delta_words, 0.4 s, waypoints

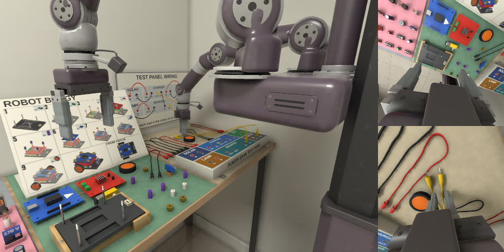R -29 324 1042, -1 100 1, -30 -1 96, 19. L -221 125 437, -1 100 0, 47 0 88, 94. Base. Camera 358, 0 27 96, 100 -1 0

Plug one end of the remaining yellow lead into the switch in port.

R left 5 up 4 away 1 tipaway 4 ccw 42 L right 0 B500500500
